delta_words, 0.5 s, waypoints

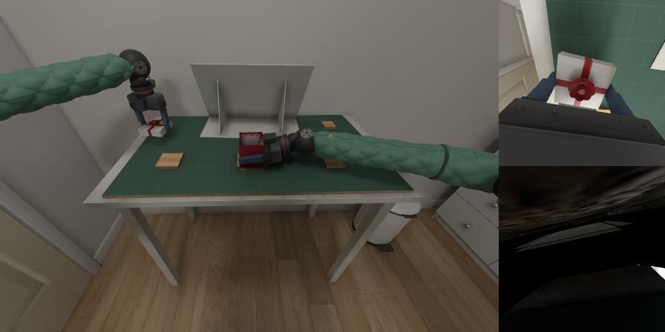R -22 362 514, -98 18 -3, 3 0 -100, 80. L -359 338 654, 0 100 0, 99 0 -16, 86. Base. Head -1 39. Camera 413, 0 64 77, 100 0 0

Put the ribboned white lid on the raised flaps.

R right 0 tipaway 0 close 10 L right 100 up 43 near 70 ccw 31 close 5 B500500500
